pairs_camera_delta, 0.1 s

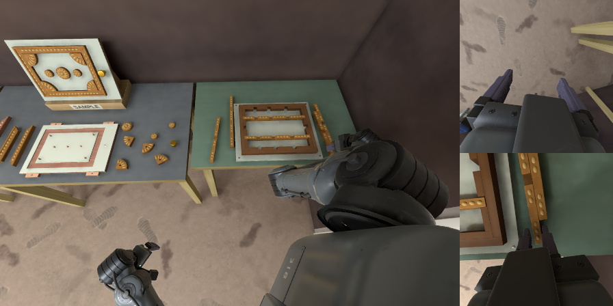R 493 -25 882, -5 11 99, 99 -11 6, 24. L -319 409 702, 0 44 90, 54 -76 37, 94. Base. Head -58 64. Camera 1637, 0 -44 -90

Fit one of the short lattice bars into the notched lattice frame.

R: position x=-1 y=+0 z=+16 rotation rx=+0.0 ry=+0.1 rz=+0.0 | L: position x=+0 y=+0 z=+0 | base forward=+0 left=+0 turn_left=+0.0
